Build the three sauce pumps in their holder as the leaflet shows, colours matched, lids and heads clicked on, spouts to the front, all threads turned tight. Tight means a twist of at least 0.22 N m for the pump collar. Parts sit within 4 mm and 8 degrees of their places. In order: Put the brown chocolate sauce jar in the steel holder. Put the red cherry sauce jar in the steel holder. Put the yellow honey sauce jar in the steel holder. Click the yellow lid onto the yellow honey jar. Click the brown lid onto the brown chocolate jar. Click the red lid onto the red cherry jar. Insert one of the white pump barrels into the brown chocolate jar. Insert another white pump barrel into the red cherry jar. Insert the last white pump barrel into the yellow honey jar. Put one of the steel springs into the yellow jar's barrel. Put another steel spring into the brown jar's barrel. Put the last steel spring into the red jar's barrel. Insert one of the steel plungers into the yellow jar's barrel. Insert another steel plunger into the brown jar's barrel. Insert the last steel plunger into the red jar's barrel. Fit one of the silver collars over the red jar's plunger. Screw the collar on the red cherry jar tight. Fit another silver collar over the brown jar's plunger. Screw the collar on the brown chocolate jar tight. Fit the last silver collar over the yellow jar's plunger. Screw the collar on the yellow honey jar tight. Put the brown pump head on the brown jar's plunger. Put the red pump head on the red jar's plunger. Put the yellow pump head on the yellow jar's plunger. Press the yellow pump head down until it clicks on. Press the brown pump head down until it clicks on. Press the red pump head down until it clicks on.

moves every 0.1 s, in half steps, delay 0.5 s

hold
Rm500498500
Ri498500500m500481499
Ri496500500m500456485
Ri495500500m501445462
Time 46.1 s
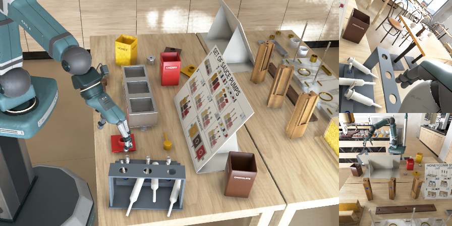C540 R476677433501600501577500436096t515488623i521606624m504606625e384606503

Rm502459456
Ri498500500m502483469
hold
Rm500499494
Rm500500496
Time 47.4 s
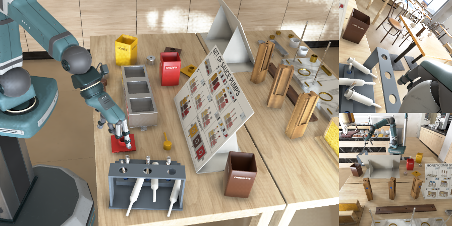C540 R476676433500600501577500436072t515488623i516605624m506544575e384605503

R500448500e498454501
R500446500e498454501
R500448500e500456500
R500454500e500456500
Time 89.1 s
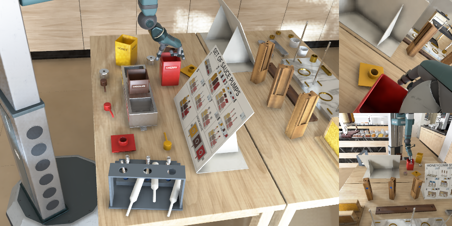C540 R519702586498599514599500515072t515488623i515606624m506544574e484563568

Rt500505501i500496501m500500499
Rt500506501i500494501m500500497
R500502500497496500500
R500504500494492500500m500500497
R498502501490486498500m500500497
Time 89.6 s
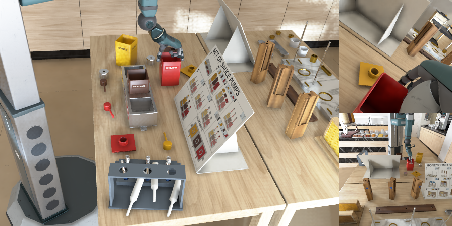C540 R519702586498599514599500515058t515497625i515596626m506544574e484563568

R498502504487482498500m500500497
R498502504485478497500m500500497
R498502504483474496500
R498502504482472494500i501494501m500500497
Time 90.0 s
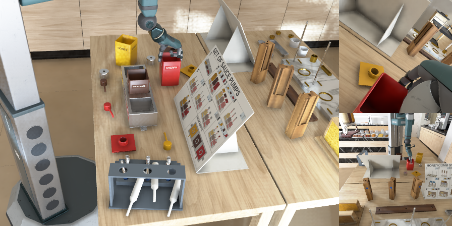C540 R519703586498599513599500516054t515499625i515593626m506544572e484563568

R498502504484474493500
R498502504484474493500t498506501m500500497
R498502504485474492500
R498502504484474490500
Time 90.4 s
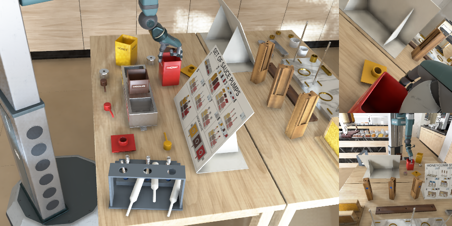C540 R519703586499600505596500527054t516500625i514593626m506544568e484563569

R497502503484474490500t499506500m500501498
R497502503484474490500
R495502504485476489500
R494502502487476488500
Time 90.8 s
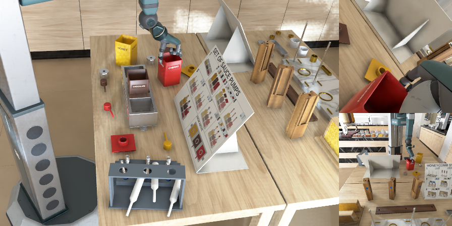C540 R519703586504600493590500545054t516499625i515593626m506544565e483563570

R496502501486476486500
R498502501487480488500
R498500501491484492500
R500500500493492495500
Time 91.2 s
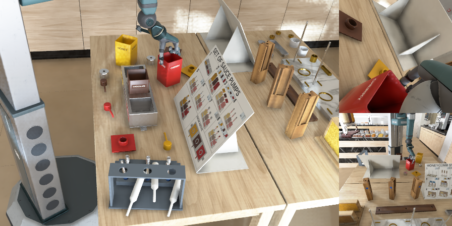C540 R519703586513598483580500560054t515500625i515593626m506545563e483563571

hold
R500500500500500500500
hold
Rt500510501i501491501m500500501
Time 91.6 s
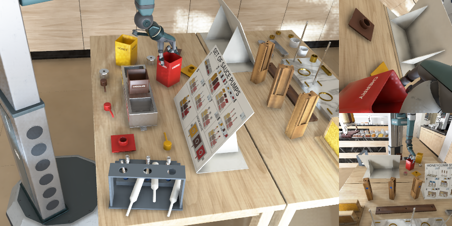C540 R518703586525594477569499572054t515499625i515593626m506545562e482564573

Rt500520501i501481501m500500502
R502498499t501532499i502469499
R502492499t501532498i502469498
R500482497t502533498i502469498m500500499
R500460497
R500438497
R501414492500502500500
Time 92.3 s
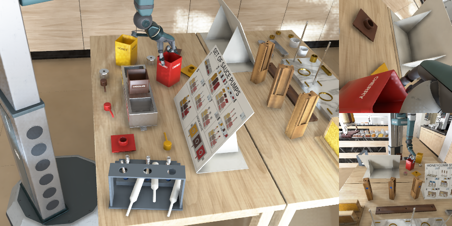C540 R518703587528593476566500575053t515500625i515592626m506545563e482565573

R499402483500504500500
R499398467500508500500
R497404453500510500500
R499420433500516500500
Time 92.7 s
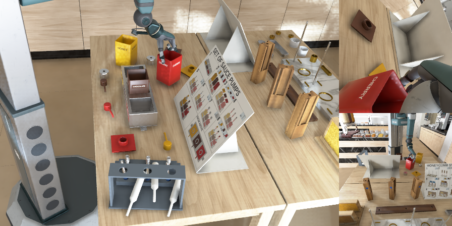C540 R518699586528593476566500575052t515501625i516591626m506545563e482561573

R497438416501520502500
R494458400500524503500
R491474393498524501500
R482484392500526500500
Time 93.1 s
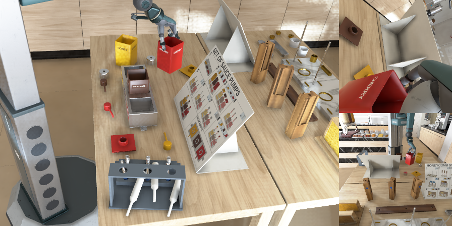C540 R518680583527593475568499573052t515501625i516591626m506545563e479542569

R474484391500526500500
R464484395500526500500
R455484400500526500500
R444486403498526501500
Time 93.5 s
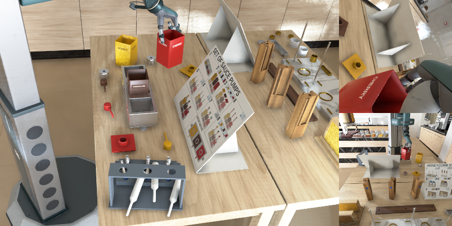C540 R517666567523593473577499563052t515501625i516591626m506545563e476529558

R440490407498526501500
R437508412500526500500
R437530419500526500500
R452558436498522501500
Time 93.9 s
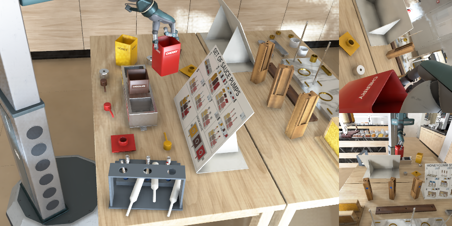C540 R512663546518593469588499548052t515501625i516591626m506545563e475525545

R467576455498514501500
R484574474498508501500t503533498i501470498
R493558488
R496532495
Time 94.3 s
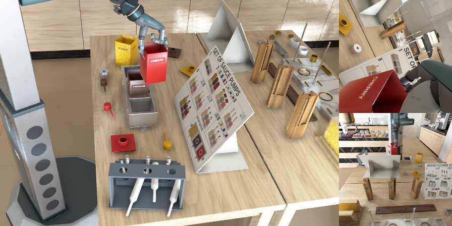C540 R499662528512594467595499531052t515501625i516591626m506545563e474524532

hold
hold
hold
hold
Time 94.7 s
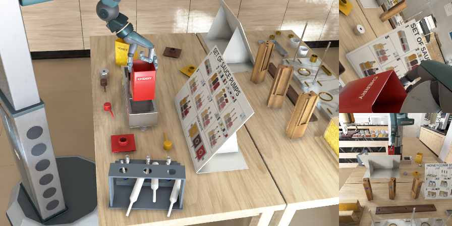C540 R492675519507594466598500521052t515501625i516591626m506545563e481539522

R500502500t501533498i502469498
R499514498499500498500
R499526496499500496500
R500532497
R502530499
R498536501500500500500
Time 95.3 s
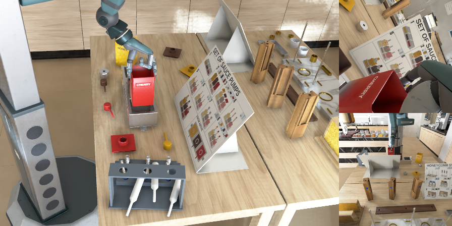C540 R491680518507594465598500520052t516501625i515591626m506545563e482544521

R498546501
R498558501
R501560502
R501550502
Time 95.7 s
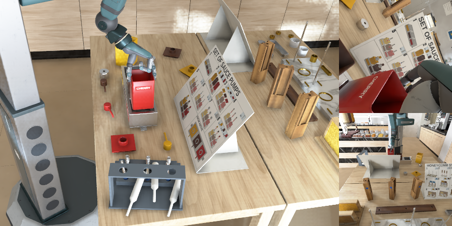C540 R491684517509593465598498520052t516501625i516591626m506545563e484550521

R498536501
R498518501
hold
hold
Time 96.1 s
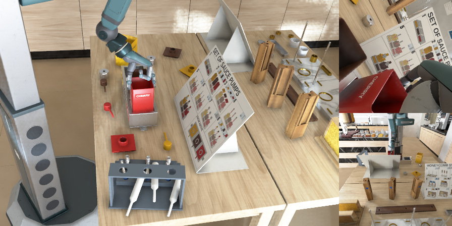C540 R491694517509593465598498520052t516501625i516591626m506545563e486560520

Rt501525500i501477500
Rt500508501i500492501
Rt500499500i500501500
R500498500t500497500i500503500
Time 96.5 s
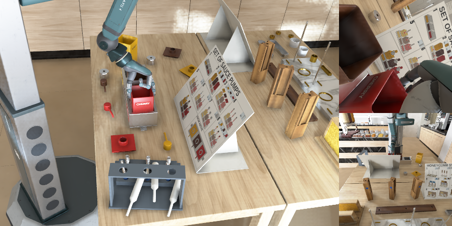C540 R491702517509593465598498520052t516501625i516591626m506545563e486568520

Rt500497500i500503500
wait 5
R497500500
Ri500499501
hold
hold
hold
R498476501i500497501
R498454504500498500500
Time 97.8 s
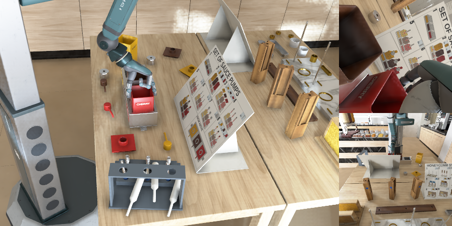C540 R491701518509593465598498520059t516496625i516596626m506545563e486568520

R494448524500492500500i500497500
R487458550501486502500t500494499i500507498m500499503
R480470579503478500500t500493498i500511497m500500506
R476478599504472502500i500512497m500500506
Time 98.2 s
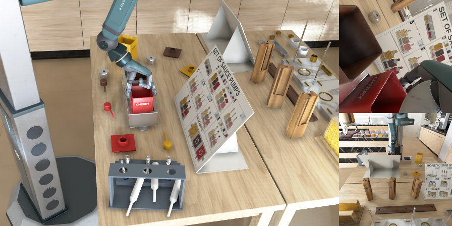C540 R491701518509593465598498520060t516496625i516597626m506545563e486568520

R472484610504468502500t500497499i500508497m500500506
R472488613504466502500m500499505
R470492614505466503500i500503499m500499504
R472494615505464503500
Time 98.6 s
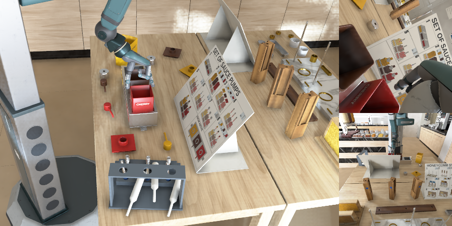C540 R490692522510593465597499525059t516494625i516592627m506544564e487559524

R472496615505464503500
R472496615505464503500
R472496615505464503500
R470498617504464505500
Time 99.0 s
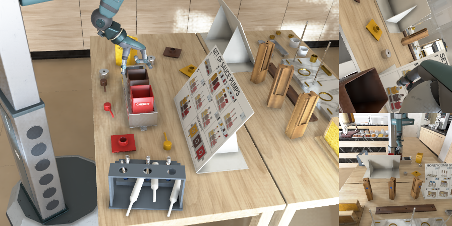C540 R484688543516594470589499545069t515488623i516602625m506544572e488557545

R470498617504466505500
R470500617504468505500
R470502617504470505500
R469504615503470503500
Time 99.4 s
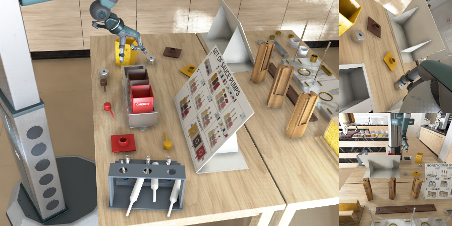C540 R479687566521595478575499566071t515488623i516605624m506543574e483555568

R470506614503474503500
R472512607502478506500
R476520586501484504500
R482524560501488502500
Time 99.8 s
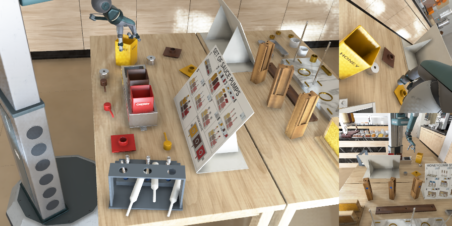C540 R474687589523596485557500582071t515488623i516606624m506543574e472552588

R490516532501494502500
hold
hold
hold
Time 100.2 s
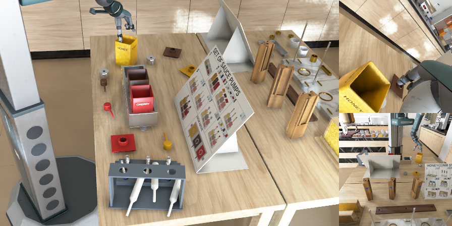C540 R468689612522597490541500591071t515488623i516606624m506543574e459550602

R500514500
R500530500500498497500
R502538499
R499538498
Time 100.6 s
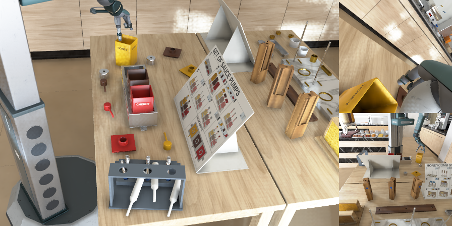C540 R466692620521597491536500593071t515488623i516606624m506543574e455552606

R500532500500500500500
R500524500
R500514500
hold
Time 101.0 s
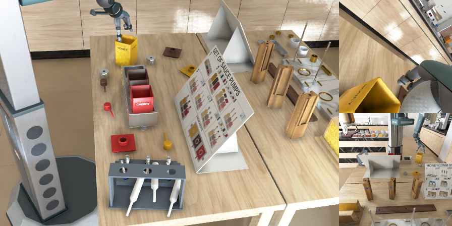C540 R466695620522597492536500593071t515488623i516606624m506543574e456556606

hold
Rt500510502i500495502
Rt500517502i500489502
Ri500489501
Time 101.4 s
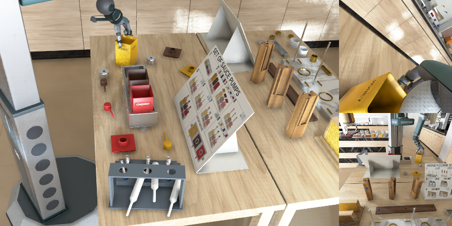C540 R466702620523597492535500594071t515488623i516606624m506543574e456562607

Rt500506500i500490500
Rt500499500i500499501
Rt500504501i500496502m500500497
hold
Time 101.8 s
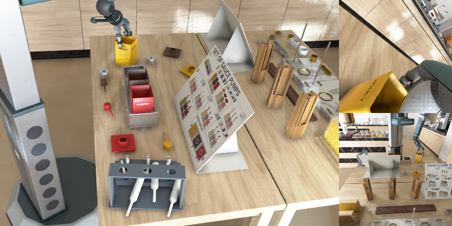C540 R466702620523597492535500594065t516493624i516603625m506543574e456563607

R502502499500504503500t500508501i500493501m500500497
R502502499502508506500m500500497
R502502499505514509500m500500497
R502502499506520513500m500500497
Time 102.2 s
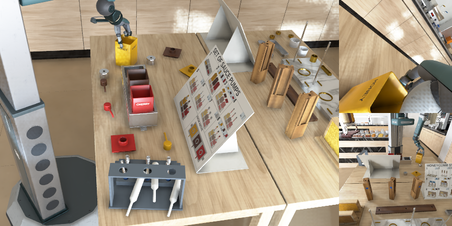C540 R466702620523597492535500594055t516500625i516596626m506543573e456563607

R504502499507524515500m500500497
R504502499509526516500
R503500497510528515500m500500497
R503500497510528515500
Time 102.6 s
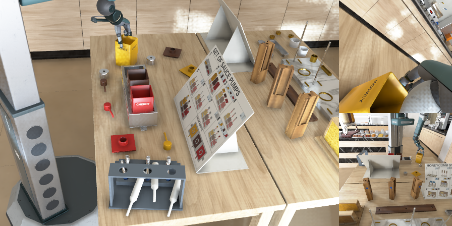C540 R466702620520598492539500592053t515500625i516595626m506543569e456563607

R503502497512528514500
R503502497512528514500t503507500m500501499
R502500496512528514500
R503500497513526512500
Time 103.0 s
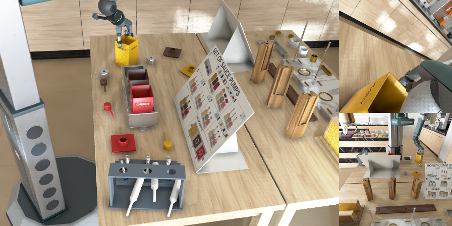C540 R466703620508600495554500584053t514501625i516595626m506543566e458562606

R503500497512522511500
R503500497509518508500
hold
hold
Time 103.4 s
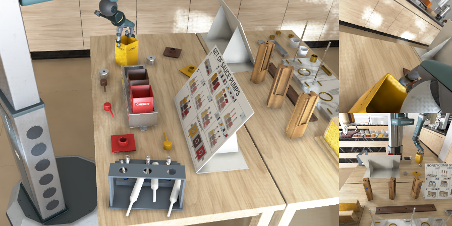C540 R466703620497600503569500572054t515501625i516595626m506544564e459563605

Rt499507501m500501499
hold
Rt500510501i500492501m500501500
Rt500521501i500481501m500500502
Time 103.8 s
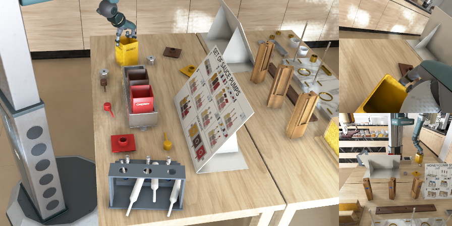C540 R467703620491599511579500561054t516501625i515595626m506544563e460564604

R500496500t501533498i501469499
R498488501t501533498m500499500
R500478500i502470499m500500499
R500454494500502500500
R502428487500504500500
R510412468500508500500
R516410447500514500500
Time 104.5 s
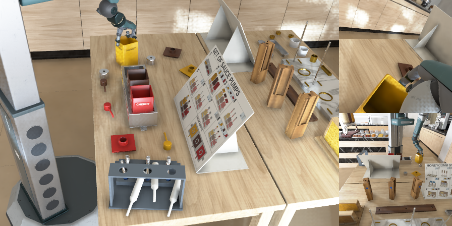C540 R467702620491599511579500561052t516501625i515592626m506545564e460564604

R522424424500520500500
R528444406499524498500
R532466395499528498500
R532480389497532500500
